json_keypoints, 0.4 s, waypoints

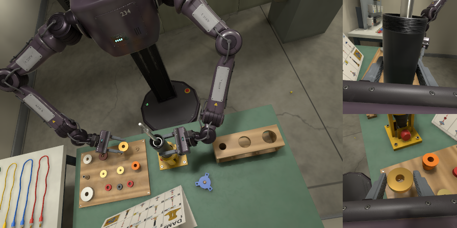R 444 -248 812, 28 72 -63, 93 -36 0, 52. L 548 -25 929, -10 -99 -10, -100 10 0, 60. Base. Camera 816 132 1745, -44 -8 -89, 25 95 -21
{"right": {"points": [410.3, -334.6, 887.2, 410.3, -234.7, 811.7, 477.3, -260.6, 811.6]}, "left": {"points": [559.5, 93.6, 941.8, 508.3, -21.4, 929.3, 587.7, -29.1, 929.6]}, "base": [0.0, 0.0, 0.000]}

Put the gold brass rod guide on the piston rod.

{"right": {"points": [426.1, -311.0, 1018.6, 432.7, -204.9, 954.8, 490.8, -226.7, 954.7]}, "left": {"points": [559.3, 93.3, 941.8, 513.0, -22.1, 929.6, 582.4, -28.9, 929.5]}, "base": [0.0, 0.1, 0.000]}
